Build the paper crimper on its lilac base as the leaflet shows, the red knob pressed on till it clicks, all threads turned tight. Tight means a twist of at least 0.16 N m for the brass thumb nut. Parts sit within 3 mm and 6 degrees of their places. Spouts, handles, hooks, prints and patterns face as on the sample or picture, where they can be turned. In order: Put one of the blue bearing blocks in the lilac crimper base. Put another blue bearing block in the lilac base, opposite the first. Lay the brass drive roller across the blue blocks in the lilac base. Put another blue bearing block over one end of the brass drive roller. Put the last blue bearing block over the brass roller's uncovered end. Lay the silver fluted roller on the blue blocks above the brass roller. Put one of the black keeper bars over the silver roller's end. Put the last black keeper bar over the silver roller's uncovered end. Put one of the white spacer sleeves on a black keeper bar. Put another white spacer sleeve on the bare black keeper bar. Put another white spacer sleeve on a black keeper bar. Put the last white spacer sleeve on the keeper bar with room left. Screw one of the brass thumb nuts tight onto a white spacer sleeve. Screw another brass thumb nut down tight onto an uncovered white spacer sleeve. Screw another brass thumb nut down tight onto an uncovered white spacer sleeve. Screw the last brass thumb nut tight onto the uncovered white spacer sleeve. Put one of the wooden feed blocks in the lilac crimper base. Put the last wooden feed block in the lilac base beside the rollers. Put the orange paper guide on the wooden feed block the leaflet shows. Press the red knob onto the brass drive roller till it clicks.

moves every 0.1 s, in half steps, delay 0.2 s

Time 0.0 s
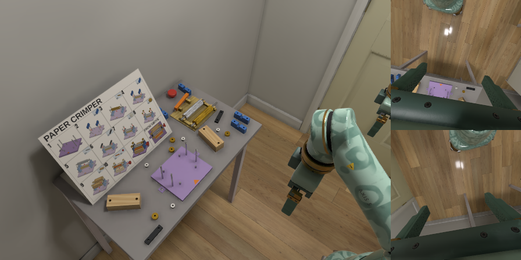C551 R648689410501600500438500422110e705632366 L556653330500600501438501422110e590615269

hold
R497498499
R486494500502496503500
R467486501503488508500
R444474499505480511500e491496523
R425464496508474516500e489494534
R410458491509466520500e486490541
R398450482510460522500e481486547 L502498499
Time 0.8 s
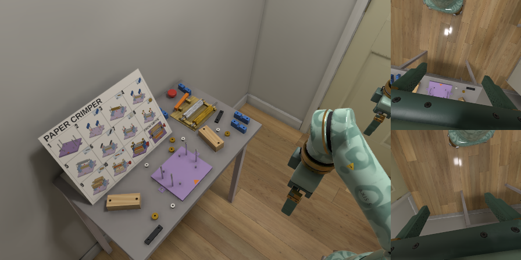C551 R639685410495600502446499416110e702631370 L555653330500600501438501422110e590615269

R394446472510454522500e477482555
R395444460512448521500e476480557
R405448449512442521500e477474562
R419456441512440518500e478468568
R439468438513438513500e479464569
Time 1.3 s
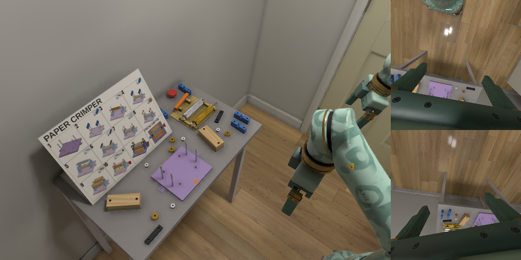C551 R613672403475597506484502401110e696626383 L556653330500600501438501422110e590615268

R460484438512438507500e481460571
R483500444511440502500e483454572
R507516457511442498500e489448570
R530530473509448492500e493446568
R549540491508454487500e496444565
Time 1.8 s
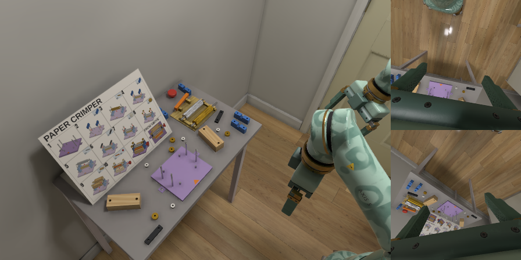C551 R601668388466594500537514408110e691615401 L555653330500600501438501422110e590615268

R563546508508460483500e500444560
R575548524507466481500e504444555
R583548538505472479500e508446550
R587544547505480479500e511448545
R586536553505486479500e511450538
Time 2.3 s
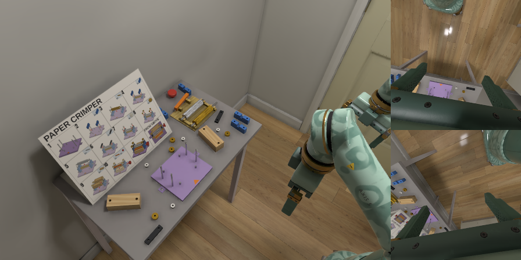C551 R614678388478597497567514427110e691604414 L556653330500600501438501422110e590615268

R582528553504490481500e512456533
R572522550502492484500e512460528
R562518542501496487500e510468522
R551512536502498489500e508474516
R538506525502498492500e507484510
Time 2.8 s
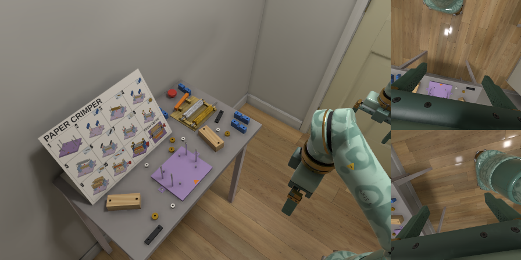C551 R637687402495600499578503438110e695590424 L556653330500600501438501422110e590615268

R522502514e504490507
R511502505501500497500
hold
hold
hold
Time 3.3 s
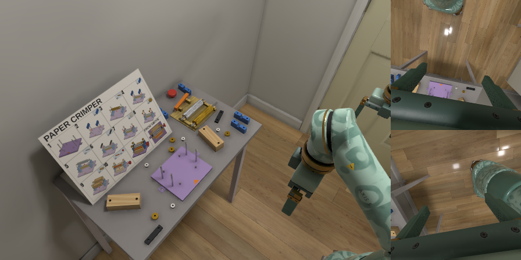C551 R644689407500600500578500438110e696588426 L556653330500600501438501422110e590615269

hold
B502501500
B504502500
B506502500
B508503500
B510504500
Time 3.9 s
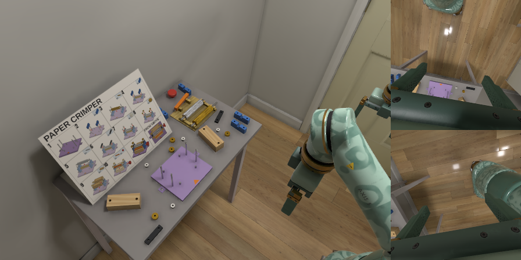C551 R643689407500600500578500438110e695588426 L555653331500600501438501422110e588615269

B511504500
B512505500
B514506500
B516506500
B517506500
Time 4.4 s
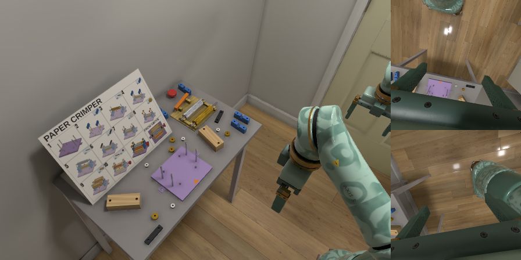C551 R637689409500600500578500438110e689588428 L549653332500600501438501422110e582615271

B519507499
B520508499
B522509500
B523509500
B524509500
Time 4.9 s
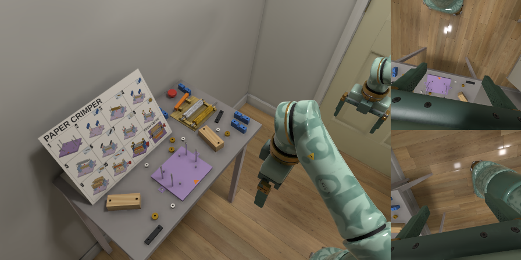C551 R627689412500600500578500438110e679588431 L539653336500600501438501422110e572615274

B525510500
B526511500
B527511499
B528511499
B529511500
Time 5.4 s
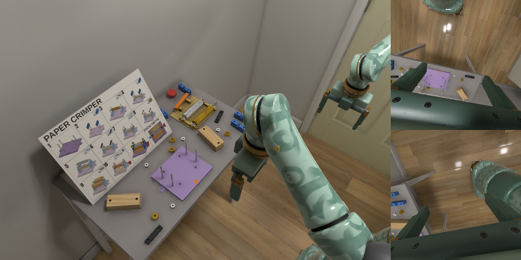C551 R614689416500600500578500438110e665588435 L526653340500600501438501422110e558615278

B530511500
B530512500
B531512499
B531512500
B531512500
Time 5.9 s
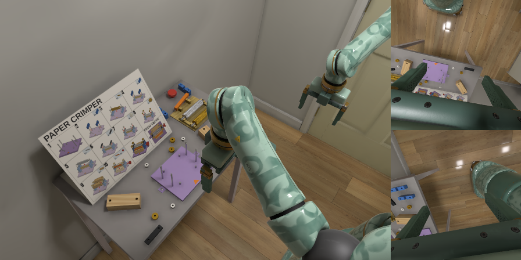C551 R598689421500600500578500438110e649588440 L510653345500600501438501422110e542615283

B532513500
B532513499
B532512499
B532512500
B532513500
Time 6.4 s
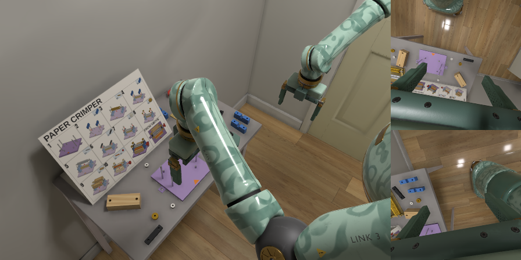C551 R583689426500600500578500438110e635588444 L494653350500600501438501422110e528615288

B532513500
B531512499
B531512500
B530512500
B529511500
